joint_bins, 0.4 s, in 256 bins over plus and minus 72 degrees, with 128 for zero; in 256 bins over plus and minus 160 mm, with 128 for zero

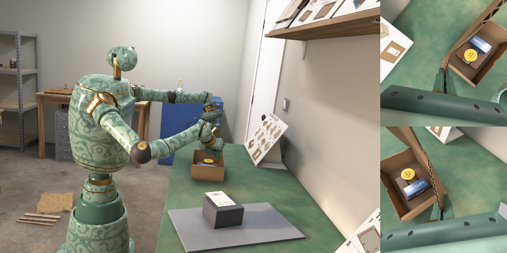R joints 64 38 -47 91 92 -80 -6, 623 -161 145, 45 50 -74, 86 -46 21, 3. L joints 91 38 -75 88 103 -84 8, 621 154 188, 38 -31 -87, -86 -46 -21, 3. Torso joints 319. Base. Camera 492 -1550 632, -1 97 -24, 99 4 10

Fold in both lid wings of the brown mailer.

120 128 124 152 88 126 196 7 130 129 120 145 108 128 192 7 128 128 128 128
